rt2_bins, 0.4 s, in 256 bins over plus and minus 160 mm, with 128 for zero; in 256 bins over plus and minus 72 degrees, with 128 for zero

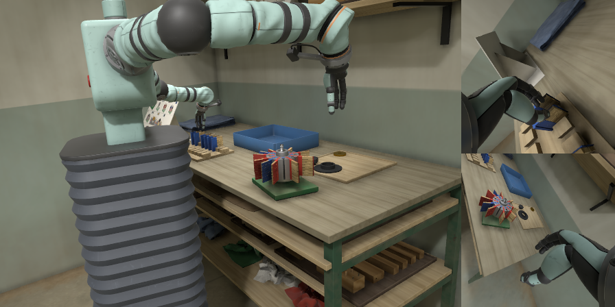R 439 -419 1153, 0 1 -100, 71 70 0, 52, tips 13 7 105, 17 72 105, 4 72 105. L 355 716 930, 0 0 -100, 29 -96 0, 16, tips 13 -25 104, 18 -53 105, 4 -54 105. Base. Camera -17 -1131 1286, 26 93 -27, 95 -29 -8

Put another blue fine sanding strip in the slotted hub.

0 128 128 128 128 128 128 88 128 128 128 128 128 128 128 128 128 129 127 127 128 128 128 204 128 128 128 128 128 128 128 128 128 128 128 128
